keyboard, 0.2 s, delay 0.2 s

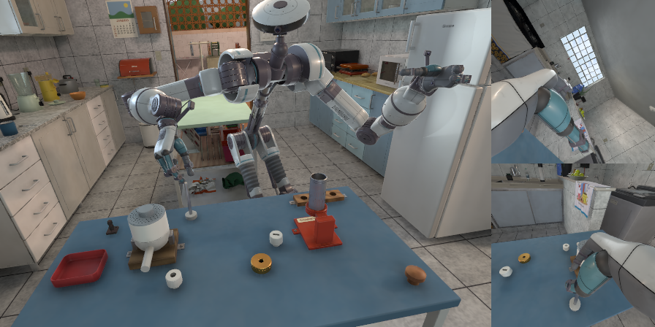R -218 398 760, 43 89 -18, -39 1 -92, 15, tips 21 33 153, 23 82 154, 9 54 93. L 531 126 816, -86 -17 -49, -50 8 86, 119, tips 21 14 152, 30 -130 154, 6 -130 154. Camera 1388, -2 44 90, 100 5 0

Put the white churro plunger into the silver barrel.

R> a5 f6 w12 e2 l1 z2
